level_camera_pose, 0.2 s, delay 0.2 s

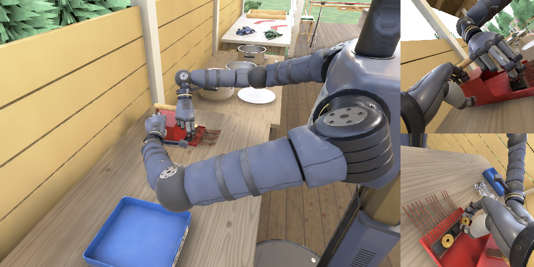R -44 586 848, 0 100 -2, 9 -2 -100, 18, tips 16 30 124, 24 63 125, 7 64 125, -10 42 56, -22 41 51. L -155 561 840, -5 69 72, 3 72 -69, 48, tips 15 -15 124, 21 -78 126, 4 -78 125, -12 -79 122, -28 -81 109. Base. Camera 628, 0 57 82, 100 0 0
R489646462500600498509498400018t500500500i500500500m500500500r500500500l500500500 L461640460495569572503572431048t500500500i500500500m500500500r500500500l500500500 B500500500

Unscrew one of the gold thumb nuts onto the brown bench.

R489646462500600498491498400022t500497500i500503500m500502500l501499501 L461644460495572569504570428033t500501500i501501499m501520496r500499500
